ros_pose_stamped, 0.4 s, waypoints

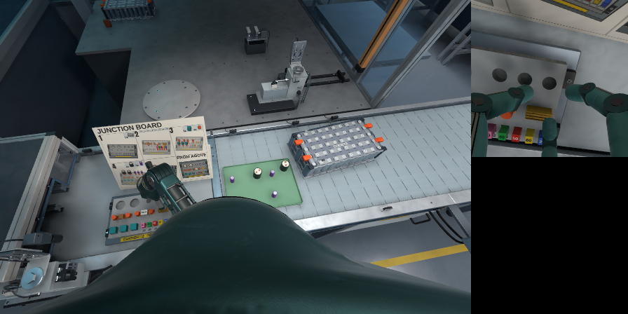R 376 269 77, -1 0 -100, -25 -97 1, 44, tips 0 -30 152, 26 15 153, -26 15 152. Base. Camera 96 -5 855, 50 -4 -87, -8 -100 0
pose: {position: {x: 0.3759, y: 0.2695, z: 0.0768}, orientation: {x: 0.992, y: -0.127, z: -0.005, w: 0.002}}
gripper: {position: 0.0441}
thumb: {thumb_x: 0.0000, thumb_y: -0.0304, thumb_z: 0.1525}
index: {index_x: 0.0262, index_y: 0.0151, index_z: 0.1528}
middle: {middle_x: -0.0264, middle_y: 0.0153, middle_z: 0.1524}
base: {forward: 0.0000, left: 0.0000, turn_left: 0.000}

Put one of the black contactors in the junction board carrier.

pose: {position: {x: 0.4172, y: 0.1627, z: 0.0770}, orientation: {x: 0.956, y: -0.295, z: -0.002, w: 0.003}}
gripper: {position: 0.0442}
thumb: {thumb_x: 0.0000, thumb_y: -0.0296, thumb_z: 0.1524}
index: {index_x: 0.0255, index_y: 0.0149, index_z: 0.1527}
middle: {middle_x: -0.0268, middle_y: 0.0154, middle_z: 0.1523}
